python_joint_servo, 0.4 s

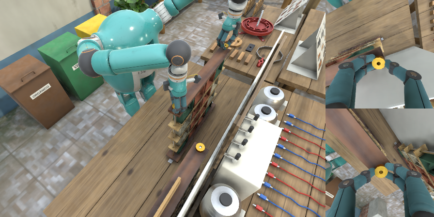R joints 116 49 -81 63 -69 104 -116, 540 -173 487, 0 0 -100, 91 -41 0, 19, tips 0 -17 145, 12 19 146, -12 18 146. L joints 134 75 -108 92 -57 93 116, 444 277 486, 0 0 -100, 21 98 0, 18, tips 0 17 144, 12 -18 146, -12 -18 146. Torso joints 485. Base. Camera 839 -498 1049, -46 40 -80, 68 73 -3
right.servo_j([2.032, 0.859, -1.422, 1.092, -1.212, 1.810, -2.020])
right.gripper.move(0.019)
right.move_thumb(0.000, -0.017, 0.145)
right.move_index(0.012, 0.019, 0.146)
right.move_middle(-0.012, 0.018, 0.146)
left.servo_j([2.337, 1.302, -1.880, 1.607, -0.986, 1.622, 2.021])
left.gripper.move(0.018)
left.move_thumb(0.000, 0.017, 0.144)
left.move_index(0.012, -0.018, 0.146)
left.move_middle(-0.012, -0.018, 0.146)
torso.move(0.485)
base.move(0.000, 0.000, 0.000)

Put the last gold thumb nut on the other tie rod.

right.servo_j([2.042, 0.857, -1.450, 1.088, -1.195, 1.796, -1.636])
right.gripper.move(0.004)
right.move_thumb(0.000, 0.001, 0.137)
right.move_index(0.012, 0.003, 0.140)
right.move_middle(-0.012, 0.004, 0.141)
left.servo_j([2.285, 1.308, -1.811, 1.610, -1.013, 1.640, 1.654])
left.gripper.move(0.003)
left.move_thumb(0.000, -0.001, 0.136)
left.move_index(0.012, -0.001, 0.139)
left.move_middle(-0.012, -0.002, 0.140)
